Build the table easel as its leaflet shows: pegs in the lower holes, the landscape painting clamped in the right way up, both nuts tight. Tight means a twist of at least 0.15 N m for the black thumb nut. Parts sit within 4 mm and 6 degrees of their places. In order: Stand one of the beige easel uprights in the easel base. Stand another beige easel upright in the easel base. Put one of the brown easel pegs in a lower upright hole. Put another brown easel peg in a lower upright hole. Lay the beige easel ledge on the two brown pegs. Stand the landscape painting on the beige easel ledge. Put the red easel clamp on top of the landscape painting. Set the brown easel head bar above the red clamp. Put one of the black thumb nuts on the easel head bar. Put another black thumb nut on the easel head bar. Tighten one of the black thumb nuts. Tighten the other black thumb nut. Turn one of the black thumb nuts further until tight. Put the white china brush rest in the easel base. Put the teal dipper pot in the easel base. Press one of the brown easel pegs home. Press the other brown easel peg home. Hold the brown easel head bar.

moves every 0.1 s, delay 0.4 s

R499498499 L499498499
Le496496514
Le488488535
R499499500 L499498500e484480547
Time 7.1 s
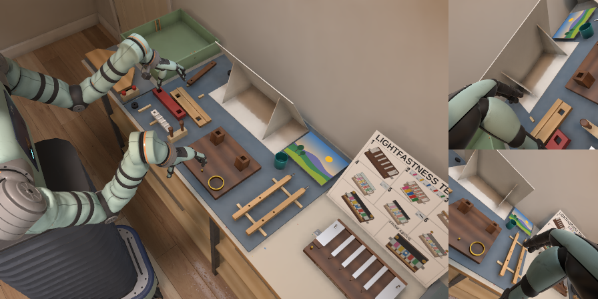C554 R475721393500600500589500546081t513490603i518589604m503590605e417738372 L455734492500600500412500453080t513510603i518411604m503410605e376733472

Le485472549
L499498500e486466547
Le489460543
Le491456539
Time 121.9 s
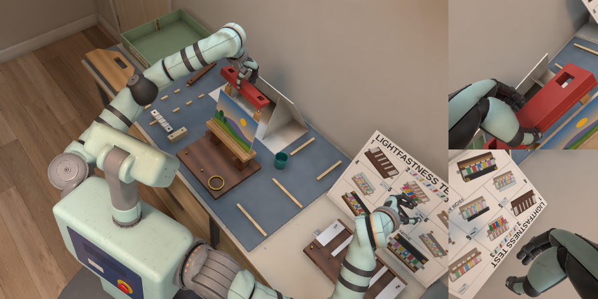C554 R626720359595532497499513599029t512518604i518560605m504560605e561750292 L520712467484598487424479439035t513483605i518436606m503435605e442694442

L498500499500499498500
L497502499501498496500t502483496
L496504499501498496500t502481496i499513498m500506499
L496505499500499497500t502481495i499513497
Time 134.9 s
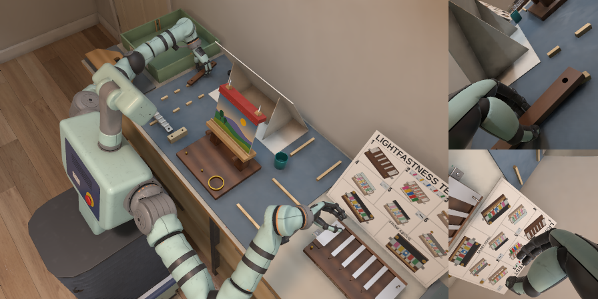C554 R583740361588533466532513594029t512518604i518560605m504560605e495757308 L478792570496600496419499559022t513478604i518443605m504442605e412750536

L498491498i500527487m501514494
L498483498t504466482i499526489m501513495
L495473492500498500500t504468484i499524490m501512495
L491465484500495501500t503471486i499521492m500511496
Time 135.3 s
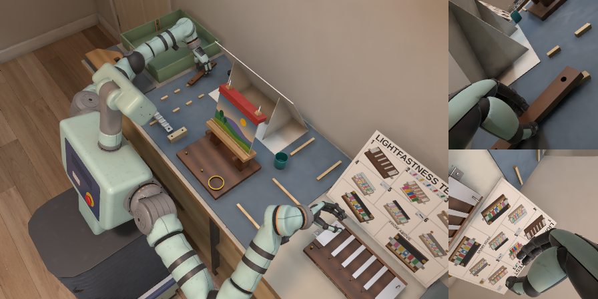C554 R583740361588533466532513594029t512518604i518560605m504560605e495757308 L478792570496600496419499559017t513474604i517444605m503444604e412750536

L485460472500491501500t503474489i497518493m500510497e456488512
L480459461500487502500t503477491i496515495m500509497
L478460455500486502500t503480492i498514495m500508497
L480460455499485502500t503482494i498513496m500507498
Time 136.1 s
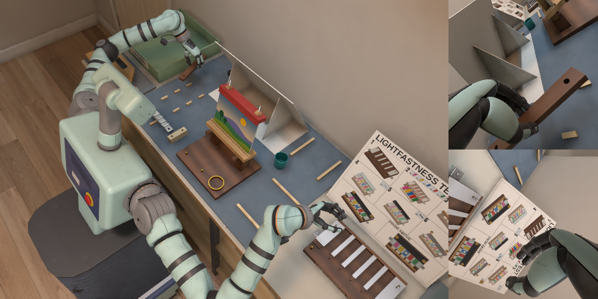C554 R582740361588532466532513594029t512518604i518560605m504560605e495756308 L468764548493600498407495537018t513475604i517445605m504444605e383738542

L512463454499485502500t502479492i499514495m500507497
L518464454500486502500t502478492i499515495
L522465454500486502500m500508497
L524465454500485502500t502477491i499516494
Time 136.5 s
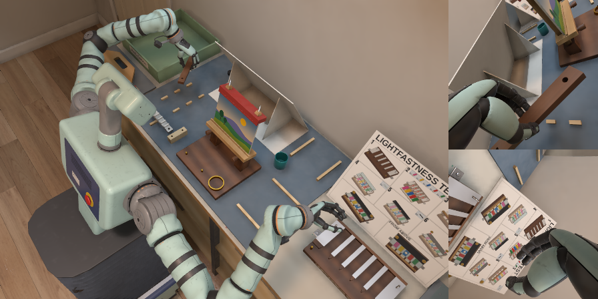C554 R583740361588532466532513594029t512518604i518560605m504560605e495756308 L467748529490599496402491515018t513476604i518445605m504444605e380727540

L524465454500485502500
L524465454500486502500
L524465454500486502500
L524466455501485501500
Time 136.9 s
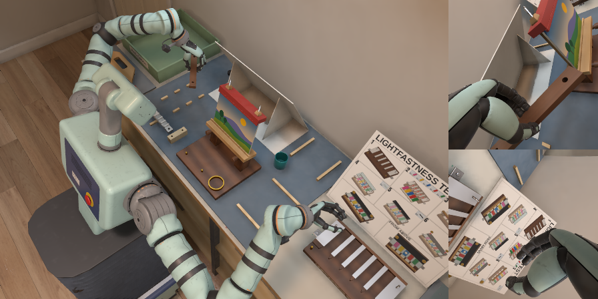C554 R583740361588533465532513594029t512518604i518560605m504560605e495756308 L477733508487599494401487493018t513476604i517445605m503445605e396715536

L526469457501485501500
L530474459500485502500
L536484465500486502500
L542494471501486501500t501478492i500515495
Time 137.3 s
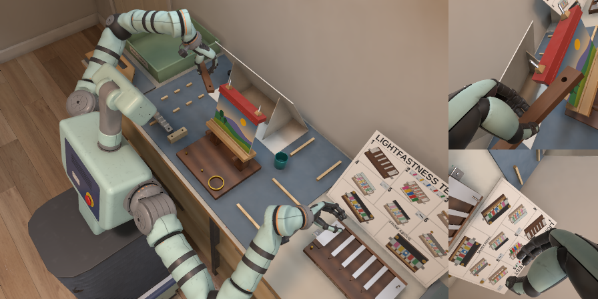C554 R583740361588533465532513594029t512518604i518560605m504560605e495756308 L490717486485599492407483468018t513476604i517445605m503445605e414698522

L545503478501487500500
L542507484500488500500
L530507490500492500500
L517505494500495500500
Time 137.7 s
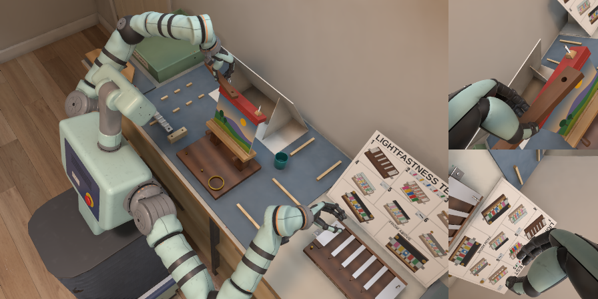C554 R583740361588533466532513594029t512518604i518560605m504560605e495756308 L507711471483598489417480448018t513476604i517445605m503445605e430688499

L507502499t501479492i500514495m501507497
hold
hold
L498499501500500499500
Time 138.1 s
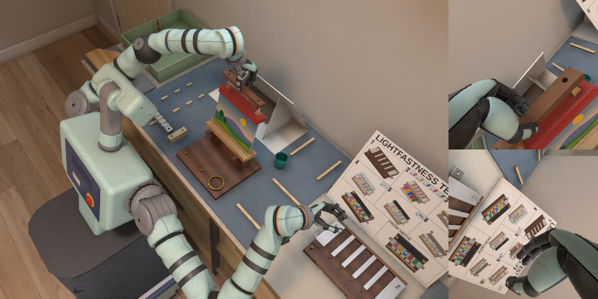C554 R583740361588533466532513594029t512518604i518560605m504560605e495756308 L520714466483598488424479439018t513476604i517445605m503444605e442692482

hold
hold
hold
hold
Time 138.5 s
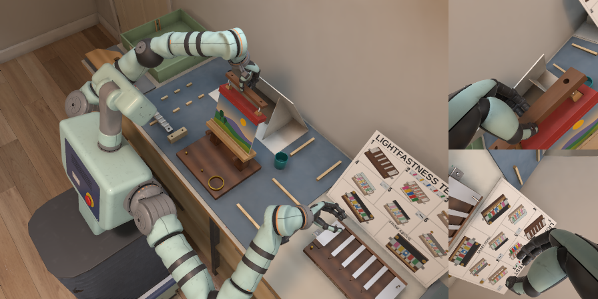C554 R583740361588533466532513594029t512518604i518560605m504560605e495756308 L520714466484598488423480439018t512476604i518445605m504444605e443692482

hold
L498498501
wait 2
L498501502501498501500t503478492i499515495m500509496
L498502504501496501500
L497503503501497501500
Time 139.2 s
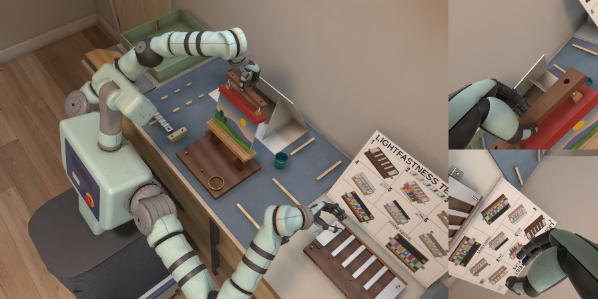C554 R583740361588533466532513594029t512518604i518560605m504560605e495756308 L520714467484598488423480439018t512476604i518445605m504444605e443692482

L497505501
L497505500
L496505500
L496506499
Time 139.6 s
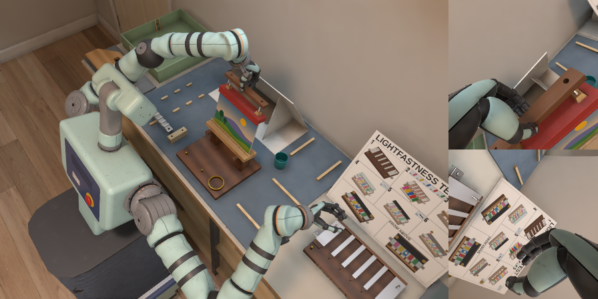C554 R583740361588533466532513594029t512518604i518560605m504560605e495756308 L520716468482598488426479436018t513476604i517445605m504445604e443693481

L497507499
L497507499
L496507499
L496509499t502477491
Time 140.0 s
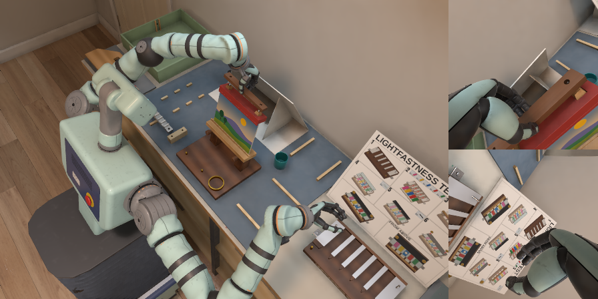C554 R583740361588533466532513594029t512518604i518560605m504560605e495756308 L519718467483598489426479436018t513476604i517445605m504445604e443693484

L498509500
L498506500
Lt502479492i500515495m500507499
Lt501489496m500502501
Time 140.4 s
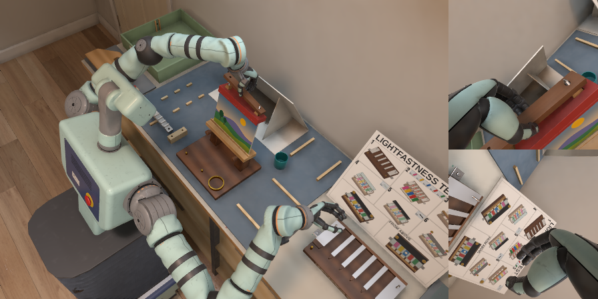C554 R583740361588533466532513594029t512518604i518560605m504560605e495756308 L519722467483598489426480436018t513476604i517445605m504445604e442693486

Lt500493498i500508498m500500501
Lt500495499i499506499m500499501
Lt500498500i499503500m500497502
Lt500502501i499501500m500496502
